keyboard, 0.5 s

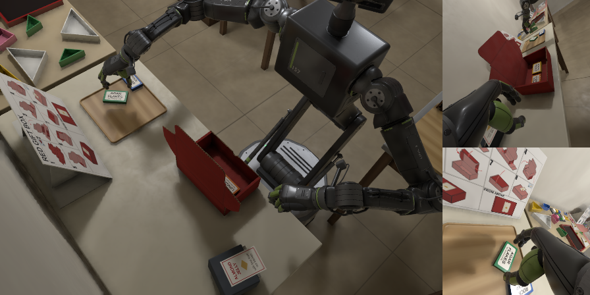R -327 1069 910, 1 100 0, -100 1 -1, 65, tips 15 7 125, 24 87 125, 7 87 125, -10 40 66, -21 39 59. L 236 1019 434, -17 98 5, 94 18 -29, 30, tips 15 -24 124, 23 -69 126, 6 -69 125, -10 -40 66, -22 -39 59. Base. Camera 1171, 4 85 52, 100 -5 0

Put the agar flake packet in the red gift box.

R> a24 f2 w15 e2
